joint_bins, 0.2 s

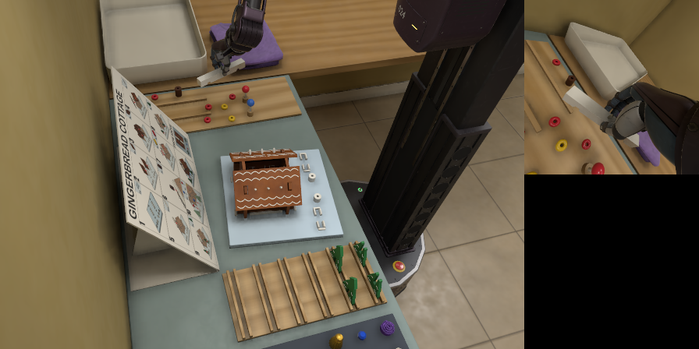R joints 94 29 -134 95 63 -78 147, 508 -225 960, 0 -3 -100, 36 -93 3, 15, tips 13 26 104, 20 53 105, 5 53 105, -8 34 48, -18 34 44. Torso joints 802. Base. Camera 702 751 1750, -20 -58 -79, -96 27 5

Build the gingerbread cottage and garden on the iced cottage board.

135 127 128 144 117 129 119 2 128 128 128 127 127 128 128 128 128 127 129 127 128 129 127 128 128 128 128
